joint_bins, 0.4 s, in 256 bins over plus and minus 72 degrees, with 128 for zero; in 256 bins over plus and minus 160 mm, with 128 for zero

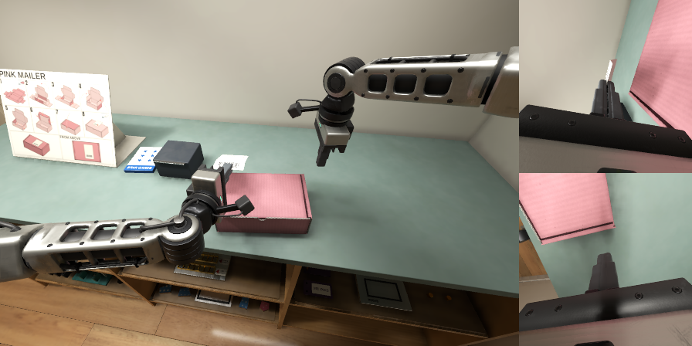R joints 101 28 -111 77 102 -76 -43, 535 -155 948, 3 0 -100, 100 -1 3, 0. L joints 52 42 -89 123 -28 -70 3, 490 81 957, 97 -20 -17, -17 1 -99, 0. Torso joints 418. Base. Head 0 44. Camera 123 1 1296, 72 1 -69, 1 -100 0

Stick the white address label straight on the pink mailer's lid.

128 128 128 128 128 128 128 0 120 97 123 116 119 106 122 0 128 128 128 128 128 128
